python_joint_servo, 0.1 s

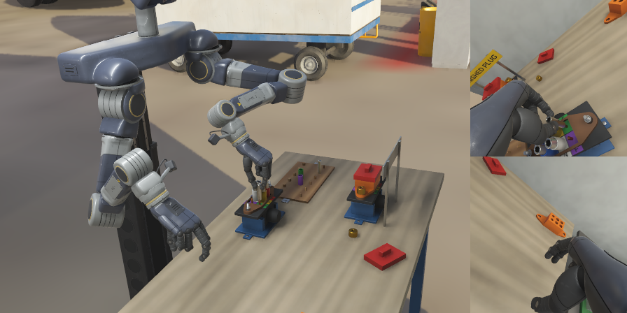R joints 90 25 -52 116 40 -95 -19, 383 -393 1006, 0 0 -100, 100 1 0, 69, tips 15 5 125, 24 88 126, 6 89 126, -10 40 66, -21 39 60. L joints 10 76 -100 114 37 -97 105, 382 -19 999, 1 0 -100, -100 -1 -1, 0, tips 16 -36 124, 16 -58 125, 7 -44 66, -10 -42 59, -22 -40 54. Torso joints 666. Base. Camera 992 -1176 1668, -47 79 -40, 87 48 -7
right.servo_j([1.577, 0.438, -0.906, 2.030, 0.705, -1.658, -0.335])
right.gripper.move(0.069)
right.move_thumb(0.015, 0.005, 0.125)
right.move_index(0.024, 0.088, 0.126)
right.move_middle(0.006, 0.089, 0.126)
right.move_ring(-0.010, 0.040, 0.066)
right.move_little(-0.021, 0.039, 0.060)
left.servo_j([0.169, 1.328, -1.747, 1.986, 0.650, -1.699, 1.837])
left.gripper.move(0.000)
left.move_thumb(0.016, -0.036, 0.124)
left.move_index(0.016, -0.058, 0.125)
left.move_middle(0.007, -0.044, 0.066)
left.move_ring(-0.010, -0.042, 0.059)
left.move_little(-0.022, -0.040, 0.054)
torso.move(0.666)
base.move(0.000, 0.000, 0.000)

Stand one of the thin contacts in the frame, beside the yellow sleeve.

right.move_index(0.024, 0.089, 0.126)
right.move_little(-0.022, 0.039, 0.060)
left.servo_j([0.171, 1.318, -1.760, 1.981, 0.635, -1.691, 1.840])
left.move_thumb(0.016, -0.040, 0.123)
left.move_index(0.016, -0.054, 0.124)
left.move_ring(-0.010, -0.043, 0.058)
left.move_little(-0.021, -0.040, 0.054)
